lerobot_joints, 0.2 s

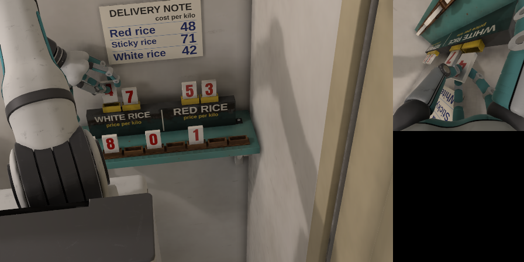R joints -16 51 86 127 -58 -131, 688 3 164, 17 -65 -74, 98 8 16, 18, tips 0 -2 145, 111 -36 130, 14 19 148, -15 20 149, -37 -12 146. Torso joints 860. Camera -471 -157 898, 79 -5 -62, -10 -99 -5
{"j1.pos": -15.8, "j2.pos": 51.0, "j3.pos": 85.7, "j4.pos": 127.4, "j5.pos": -57.8, "j6.pos": -130.6, "grip.pos": 11, "thumb_x.pos": 0.0, "thumb_y.pos": -1.7, "thumb_z.pos": 144.6, "index_x.pos": 111.1, "index_y.pos": -35.9, "index_z.pos": 129.6, "middle_x.pos": 14.2, "middle_y.pos": 19.4, "middle_z.pos": 148.4, "ring_x.pos": -14.9, "ring_y.pos": 20.3, "ring_z.pos": 149.3, "little_x.pos": -37.1, "little_y.pos": -11.9, "little_z.pos": 146.4, "t1.pos": 860.2}

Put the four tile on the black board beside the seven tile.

{"j1.pos": -15.8, "j2.pos": 51.9, "j3.pos": 84.3, "j4.pos": 128.6, "j5.pos": -59.0, "j6.pos": -131.5, "grip.pos": 2, "thumb_x.pos": 0.0, "thumb_y.pos": 3.1, "thumb_z.pos": 141.5, "index_x.pos": 111.2, "index_y.pos": -36.3, "index_z.pos": 129.7, "middle_x.pos": 10.8, "middle_y.pos": 12.6, "middle_z.pos": 145.4, "ring_x.pos": -12.4, "ring_y.pos": 14.4, "ring_z.pos": 146.9, "little_x.pos": -37.2, "little_y.pos": -12.5, "little_z.pos": 146.2, "t1.pos": 860.2}
